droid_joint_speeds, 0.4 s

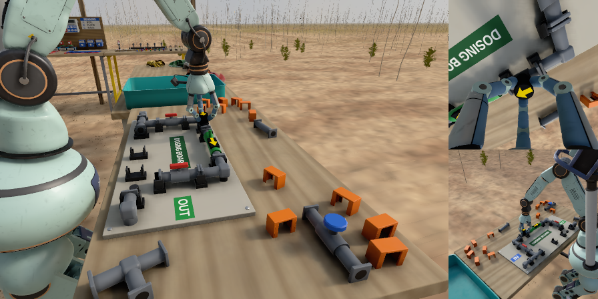R joints -4 17 118 8 31 -17, 420 52 909, 9 9 -99, 96 24 11, 26, tips 0 -20 146, 18 10 146, -20 11 146. Torso joints 251. Base. Camera 67 -740 1197, 44 79 -43, 87 -49 -1

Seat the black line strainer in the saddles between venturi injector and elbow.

[-0.12, 0.16, -0.21, -0.38, 0.23, 0.43, 0.92, 0.000, 0.000, 0.000, 0.000, 0.000, 0.000, 0.000, 0.000, 0.000, 0.000, 0.000, 0.000, 0.000]
